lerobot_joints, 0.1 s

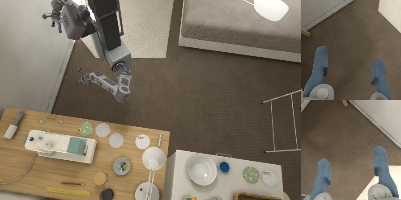R joints 170 -13 -75 113 -80 -47 164, 291 -351 287, 45 18 -87, 29 -96 -5, 72. L joints 146 54 69 132 46 -35 100, 296 97 198, 12 -55 -82, -99 -3 -13, 72. Torso joints 394. Base. Camera 291 912 1570, -21 -28 -93, -84 54 3
{"right_j1.pos": 169.6, "right_j2.pos": -13.2, "right_j3.pos": -75.1, "right_j4.pos": 113.4, "right_j5.pos": -80.3, "right_j6.pos": -46.9, "right_j7.pos": 163.7, "right_grip.pos": 100, "left_j1.pos": 146.5, "left_j2.pos": 54.2, "left_j3.pos": 69.4, "left_j4.pos": 132.5, "left_j5.pos": 45.8, "left_j6.pos": -35.4, "left_j7.pos": 99.8, "left_grip.pos": 100, "t1.pos": 393.7, "forward.pos": 0.0, "left.pos": 0.0, "turn_left.pos": 0.0}

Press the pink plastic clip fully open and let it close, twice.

{"right_j1.pos": 169.6, "right_j2.pos": -13.2, "right_j3.pos": -75.2, "right_j4.pos": 113.5, "right_j5.pos": -80.3, "right_j6.pos": -47.1, "right_j7.pos": 163.6, "right_grip.pos": 100, "left_j1.pos": 146.5, "left_j2.pos": 54.3, "left_j3.pos": 69.5, "left_j4.pos": 132.8, "left_j5.pos": 45.7, "left_j6.pos": -35.3, "left_j7.pos": 100.1, "left_grip.pos": 100, "t1.pos": 393.7, "forward.pos": 12.4, "left.pos": 6.4, "turn_left.pos": -2.4}
